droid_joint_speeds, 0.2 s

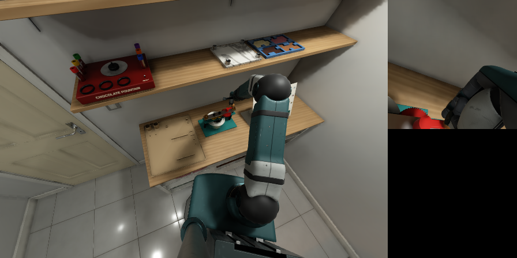R joints -1 51 88 3 0, 719 29 239, 0 0 -100, 100 2 0, 0, tips 21 44 80, 17 48 125, 6 44 75. Torso joints 886. Base. Head 10 58. Camera 6 185 963, 52 9 -85, 17 -99 0

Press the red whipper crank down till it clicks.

[-0.02, 0.08, 0.13, -0.23, 0.00, 1.00, 0.000, 0.000, 0.000, 0.000, 0.000, 0.000, 0.000, 0.000, 0.000, 0.000, 0.000, 0.000, 0.00, 0.00, 0.00]
